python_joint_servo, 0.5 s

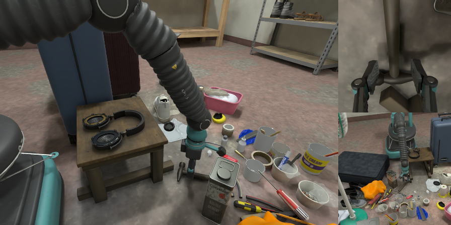R joints 0 75 74 0 31 -142, 703 2 43, 0 0 -100, -61 -79 0, 50. Torso joints 53. Camera 420 -386 585, 36 77 -53, 91 -40 3
arm.servo_j([-0.002, 1.303, 1.298, 0.004, 0.543, -2.481])
arm.gripper.move(0.050)
torso.move(0.053)

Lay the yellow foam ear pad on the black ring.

arm.servo_j([-0.003, 1.364, 1.246, 0.003, 0.535, -2.475])
